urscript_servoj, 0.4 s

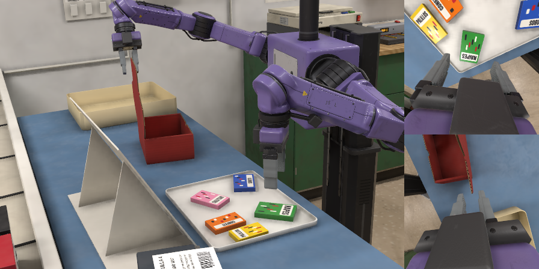R joints 112 36 85 62 -18 -113 -21, 604 -182 1110, 0 43 -90, 100 -2 -1, 29. L joints 143 106 58 113 -32 -151 41, 358 508 984, 0 0 -100, -52 -85 0, 86. Torso joints 698. Base. Camera 749 1532 1481, -20 -92 -34, -97 23 -5
servoj([1.9575, 0.6265, 1.4749, 1.0858, -0.3128, -1.9761, -0.3651]) # right
rq_move(175) # right
servoj([2.5025, 1.8417, 1.0169, 1.9648, -0.5523, -2.6330, 0.7145]) # left
rq_move(21) # left
set_torso([0.698])
set_base([0.000, 0.000, 0.0000])

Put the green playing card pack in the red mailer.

servoj([1.9597, 0.6292, 1.4741, 1.0910, -0.3117, -1.9756, -0.3625]) # right
servoj([2.5136, 1.8591, 0.9876, 1.9704, -0.6001, -2.6010, 0.6815]) # left
set_base([0.000, 0.000, -0.0002])
